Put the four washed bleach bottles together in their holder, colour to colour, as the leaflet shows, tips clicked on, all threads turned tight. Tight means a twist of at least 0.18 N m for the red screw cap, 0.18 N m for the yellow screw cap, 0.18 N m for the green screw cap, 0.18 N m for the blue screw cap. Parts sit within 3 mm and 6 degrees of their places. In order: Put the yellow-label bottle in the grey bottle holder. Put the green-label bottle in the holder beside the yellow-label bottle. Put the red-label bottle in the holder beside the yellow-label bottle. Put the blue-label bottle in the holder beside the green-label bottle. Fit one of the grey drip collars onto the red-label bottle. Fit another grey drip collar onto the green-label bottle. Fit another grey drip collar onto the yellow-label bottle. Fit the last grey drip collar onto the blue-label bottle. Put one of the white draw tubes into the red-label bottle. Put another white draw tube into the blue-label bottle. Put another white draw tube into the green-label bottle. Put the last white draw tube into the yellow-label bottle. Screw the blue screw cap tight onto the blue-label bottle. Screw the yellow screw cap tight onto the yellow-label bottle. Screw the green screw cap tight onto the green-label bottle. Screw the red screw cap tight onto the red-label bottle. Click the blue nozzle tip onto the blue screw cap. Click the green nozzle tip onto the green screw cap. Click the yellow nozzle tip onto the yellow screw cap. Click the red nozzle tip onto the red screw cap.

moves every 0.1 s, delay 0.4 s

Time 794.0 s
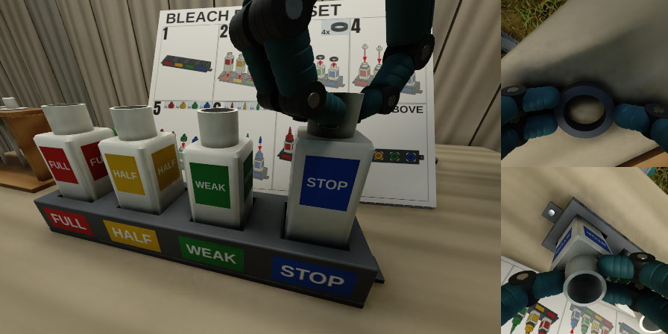C524 R513506279495600499410495457021t500479629i512517630m488518631e588431291 L391537295501600499441502581038t500530629i512475630m488474630e363445236 E500525

R500507500t500504499i500497499m500495498 L500499499t500494499
R500507500t500501499i500499499m500498499 L500497500
R500505500t500499500i500501500m500501500 L500494500
R500503500t500498500i500502500m500502500 L502490500500501500500
R500500500500499500500t500500499i500501500m500501500 L506487500
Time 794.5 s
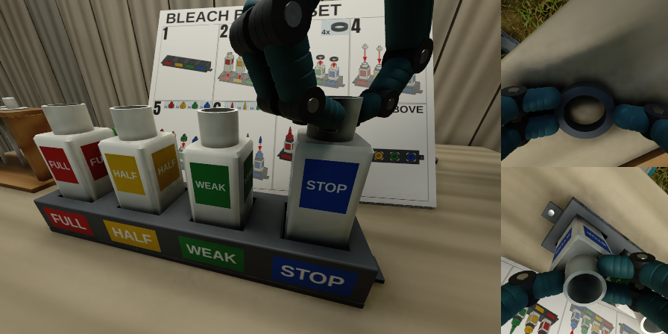C524 R513508279494600499410495457022t500479629i512517630m488518631e588432291 L391536294501600498441502581037t500529629i512475630m488474630e363445236 E500525

R500495500t500499500i500502500m500501500 L513484500500502501500
R502489501t500494501i500507500m500507500e503491494 L519482499499502502500
R509481503500501500500t500485503i500515503m500518502 L523481499499502502500
R518476507500502500500t500488503m500514502 L526481498499502501500
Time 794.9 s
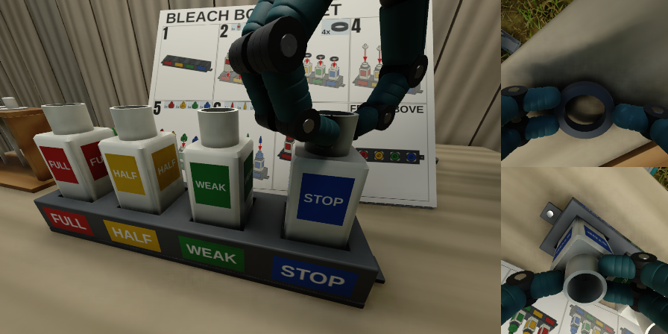C524 R513509279495600499410495456025t500477629i512519630m488519631e588432292 L392533294501600498442502581037t500529629i512475631m488474630e363444234 E500525

R532481512500502500500t500493501 L527481498499503501500
R544490516500502499500t500499500 L528483498498503501500
R549497518500502499500 L529483499498502501500
R549501518500502499500e542508466 L528483498499502502500
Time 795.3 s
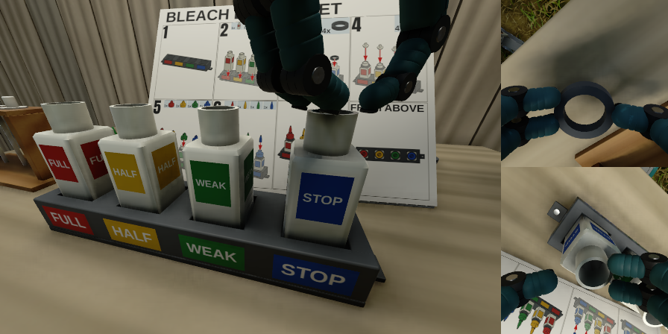C524 R517501280495600499410495457048t500466632i512530633m488532633e593428287 L402524294498600498444501583037t500529629i512475631m488474630e364444237 E500525

R549504518500502499500 L528483498499503502500e506498521
R548506518500502499500 L528483499499503501500
R549509519500502499500 L528483500498503501500
R548510519500502499500 L528483500498503502500
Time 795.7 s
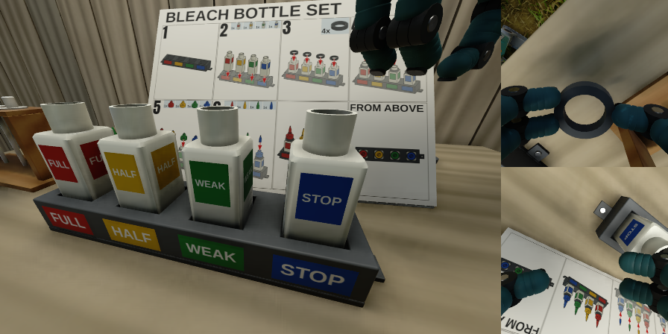C524 R537499288495600499408495460052t500465632i512533633m488534633e613432274 L414517293495600496447501585037t500529629i512475631m488474630e365445244 E500525

R548510519501503499500 L528482500499503502500
R548510519501503499500 L527482501499502502500
R548510521500502499500 L527482501498502501500
R545510524500502499500 L528483502498503501500
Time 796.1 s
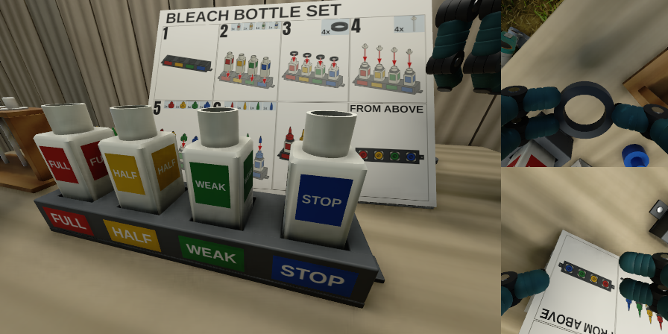C524 R558503296496600499407496463052t500465632i512533633m488534633e625438260 L425510293493600494451501587037t500529629i512475631m488474630e369445255 E500525

R540512529500503499500 L529486502498503502500
R534514535501503499500 L530489502498503502500
R525517541501502499500e492501520 L531493502498503502500
R517518545500502499500e488503529 L530498501499503502500
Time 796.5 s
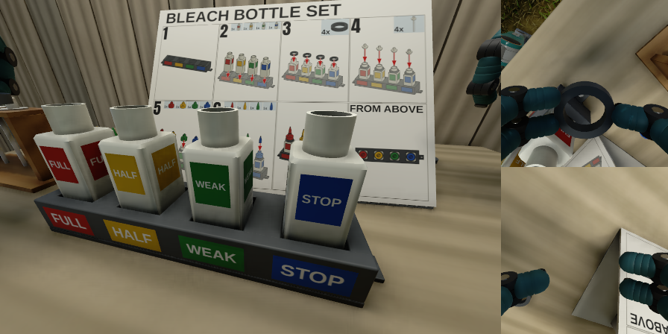C524 R579507305496600499406496466052t500465632i512533633m488534633e631441250 L437502293490599493455502589037t500529629i512475631m488474630e376444267 E500525

R509518546501502499500e485508534 L526503500499503502500
R505519543e483509534 L521506500498503501500
R502514535501501499500 L512508500499502500500
R500508523 L503508500
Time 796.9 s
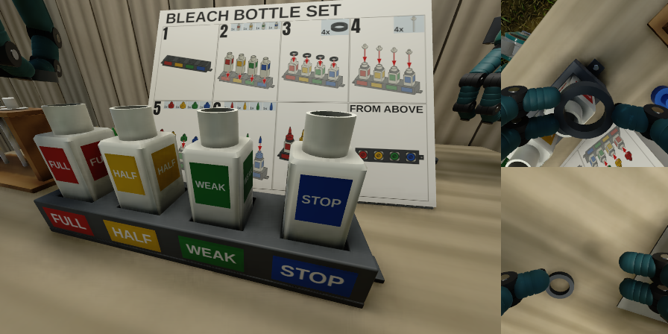C524 R590514322497600499405497470052t500465632i512533633m488534633e628443258 L450499294486599491459502591037t500529629i512475631m488474630e387443280 E500525

R499504511 L499506499
hold
hold
hold
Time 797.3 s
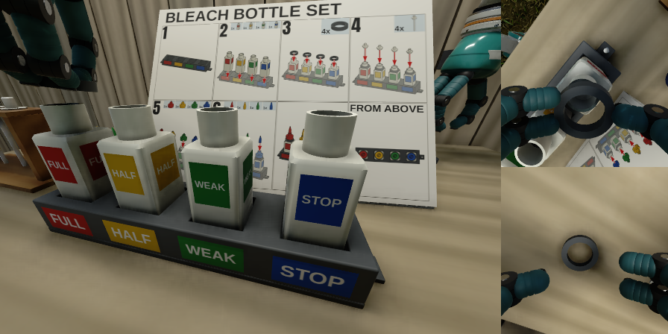C524 R592520336498600499404498471052t500465632i512533633m488534633e622446270 L456502294485598490461503592037t500529629i512475631m488474630e392444285 E500525

R501510500 L500503499499500502500
R501521500 L499505497499500503500
R502530500 L498505497
R501533500500501500500t500505498i500496498m500495498 L497504498
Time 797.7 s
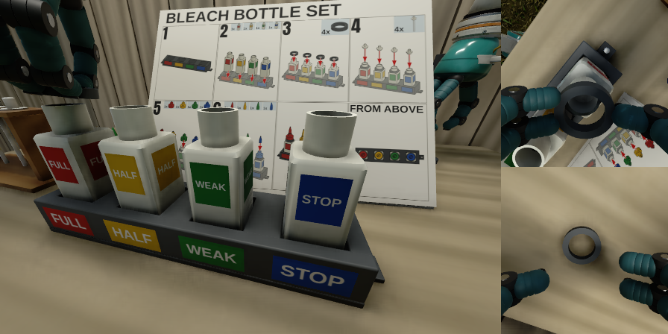C524 R592521337498600499404498471052t500465632i512533633m488534633e622446270 L456502294485598491461503592037t500529629i512475631m488474630e392445285 E500525

R500528499t500506498m500494498 L497504499501500498500
R500521500t500505498i500496498m500495498 L498505500502500495500e491500492
R501511500i500497499m500497499 L500505500503500493500e486500489
Ri500494499m500494499 L500504500503500492500e487500488
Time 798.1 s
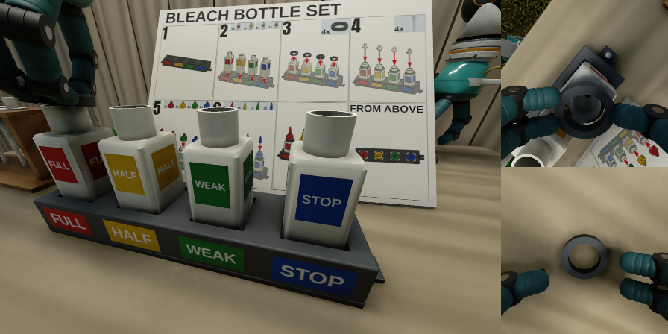C524 R592534337498600499404498472048t500467631i512532632m488532632e621451272 L455504293483598490461503592037t500529629i512475631m488474630e392445286 E500525

Rt500508501 L500503500502500495500e491500492
Rt500501501i500495500m500499500
Ri500499500m500499500
Rt500502499i500498499m500497499
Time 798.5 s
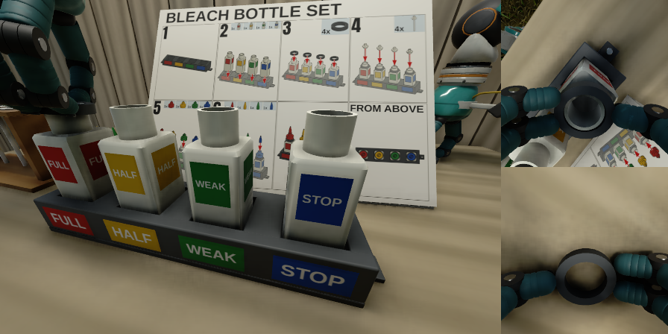C524 R593537337498600499404498472041t500470629i512528631m488528631e621453273 L455506293491599493462503592037t500529629i512475631m488474630e387446282 E500525

Rt500504498i500496498m500494498
Rt500506498i500495498m500494498
R499500500 L500500500500500499500
R499494499t500506498m500494498 L500503500501500497500i500505498m500505500
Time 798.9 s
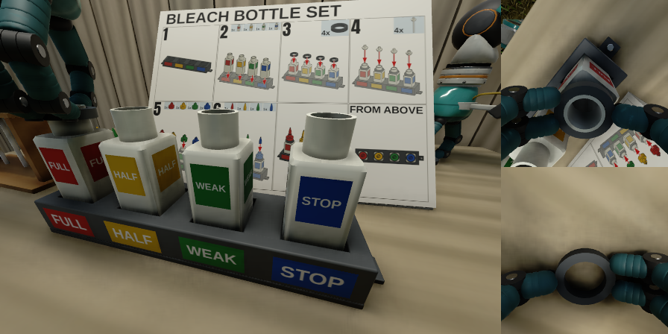C524 R593538337498600500404498472038t500471629i512526631m488527631e621453273 L455507293493600494462503592037t500529629i512475631m488474630e387446281 E500525

R499487496500501500500 L500507500502500495500t500495498i500504498m500503499
R500477486499503500500 L500508500502500496500t500498500i500501500m500501500
R499471473499504501500 L500507500501500497500t500501500i500499500m500499499
R497469463499505501500 L500504500t500502500i500498500m500498499
R495470458498505500500 L500501500501499500500t500504500i500497500m500497500
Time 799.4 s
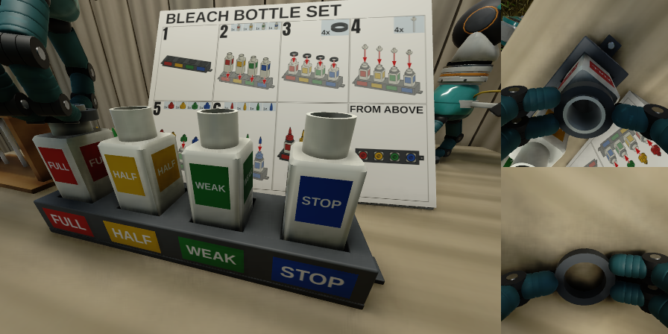C524 R592535336498600499404498473037t500472629i512525630m488526631e622452272 L455508293497600495462503592037t500529629i512475630m488474631e385447279 E500525

R491469456497506500500 Lt500504501i500496500m500496500
R488471457497506501500 Lt500505503i500493503m500495503
R480471460497507501500 L500496500t500503502
R472472464497508501500 L500492500t500502502i500496502m500497502
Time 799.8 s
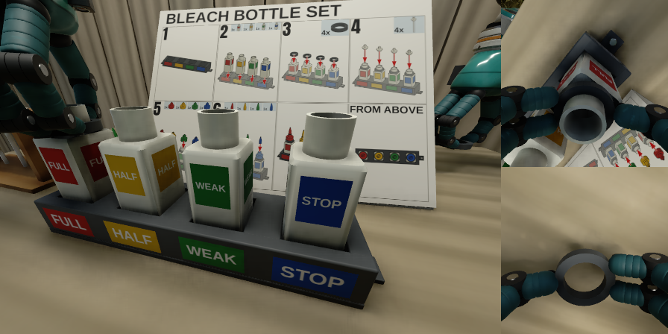C524 R591522322498600498402498480037t500472629i512525630m488526631e628446260 L455510293499600497461503592042t500531629i512473631m488472630e383448278 E500525

R462476473497509501500e495490503 L499484500
R455480483496509501500 L498477500
R449484492496510500500 L491473499501500499500
R447489498496510500500 L483473497502500499500
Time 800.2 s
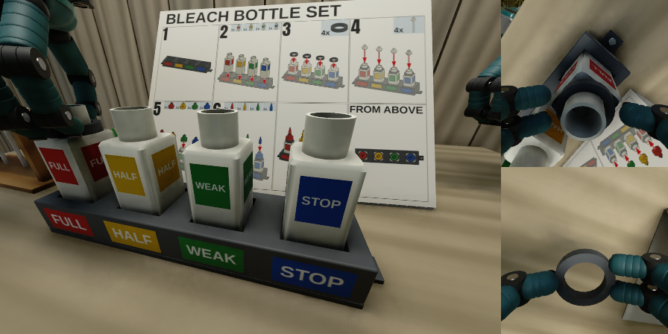C524 R583510305497600496401496490037t500472629i512525630m488526631e631442250 L455509293499600497461502592052t500535632i512466633m488467633e383447278 E500525

R446491502496510500500 L483479496502501499500
R447493504497510501500e468491540 L488486498
R446494505497510501500e464489538 L494493499
R446494506497509501500e462489535
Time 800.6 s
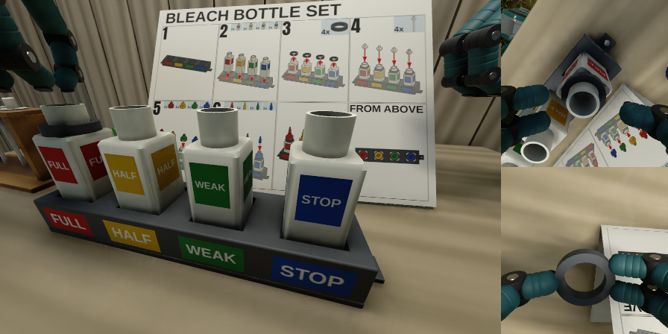C524 R562503300496600491400496505037t500472629i512525630m488526631e625438261 L451498292500600499461501592052t500535632i512466633m488466633e380442272 E500525

R446494506497508500500
R447493506498508500500
R447493506498507500500
R447493505498506500500e455493522
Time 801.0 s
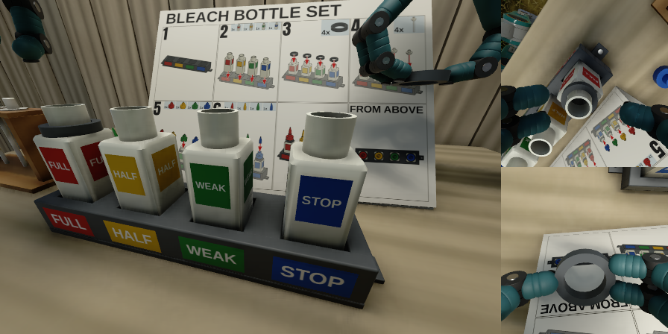C524 R538500302494599487402497519037t500472629i512525630m488526631e609434278 L448494291500600499462501592052t500535632i512466633m488466633e378441269 E500525

R447495505499506500500
R451497505499505500500
R461498504499504501500
R475500503
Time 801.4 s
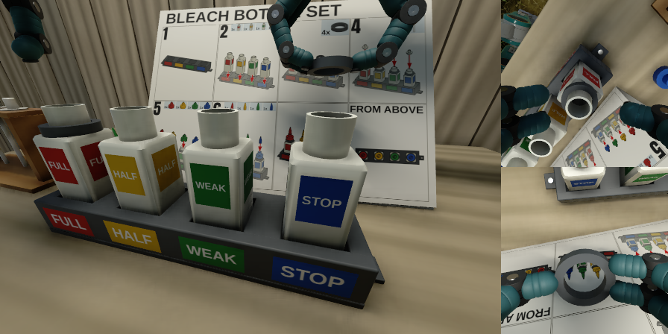C524 R515497304494599485405499530037t500472629i512525630m488526631e589431291 L448494291500600499462501592052t500535632i512466633m488466633e378441269 E500525

R488500501500501501500
R496500500
hold
hold
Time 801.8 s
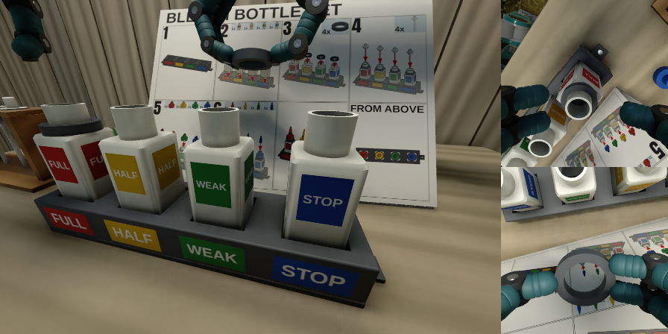C524 R497496306493598483406499535037t500472629i512525630m488526631e574431296 L448494291500600499462501592052t500535632i512466633m488466633e378441269 E500525

hold
B499502497
B498506492
B496510486
B494514480
B493518474
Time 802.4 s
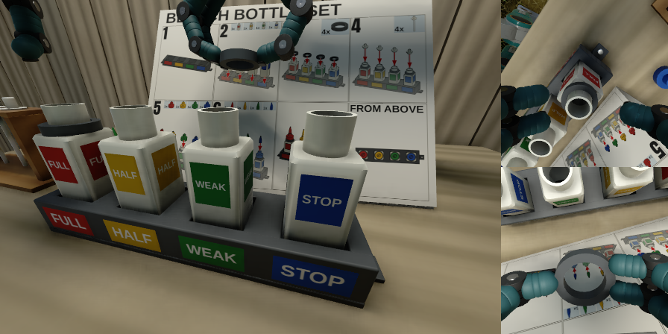C524 R497496306492598484407498536037t500472629i512525630m488526631e573432296 L448494291500600499462501592052t500535632i512466633m488466633e378441269 E500525

B492522469
B490526464
B489529461
L499500499501500500500 B488531457
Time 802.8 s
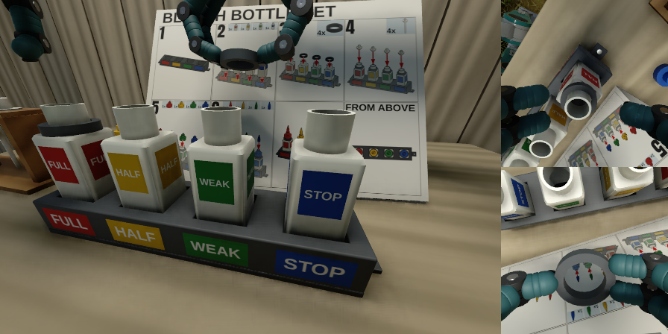C524 R497496306492598484407498536037t500472629i512525630m488526631e573432295 L448494291500600499462501592052t500535632i512466633m488466633e377441270 E500525

B488533454
B487535450
B486537448
B486538446
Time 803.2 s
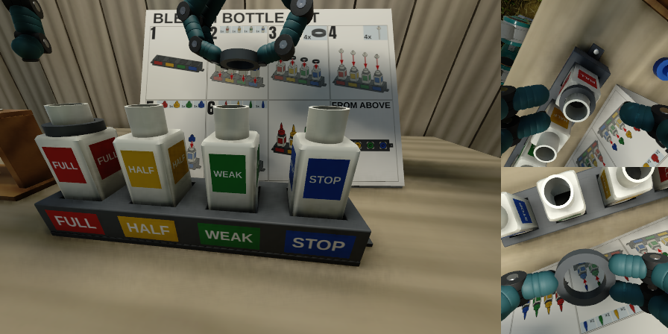C524 R497496306492598484407498536037t500472629i512525630m488526631e573432294 L448494291500600499462501592052t500535632i512466633m488466633e377441270 E500525

B486539446
L500500501 B486539446
B486539447
B486538447
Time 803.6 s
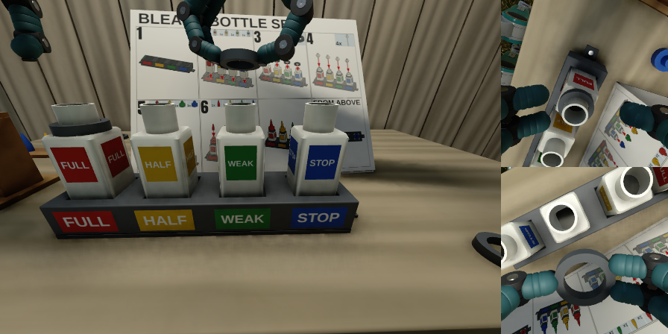C524 R497496306492598484407498536037t500472629i512525630m488526631e573432294 L448494291500600500462500592052t500535632i512466633m488466633e377441270 E500525

B487537449
B487535451
B488533454
B489530457
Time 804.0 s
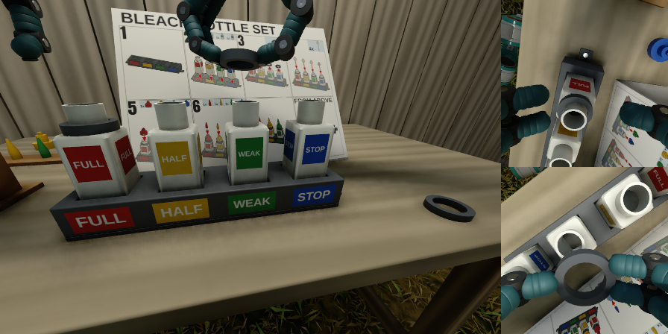C524 R497496306492598484407498536037t500472629i512525630m488526631e573432294 L448494291500600500462500592052t500535632i512466633m488466633e377441270 E500525

B490527461
B491524465
B492521470
B493517476
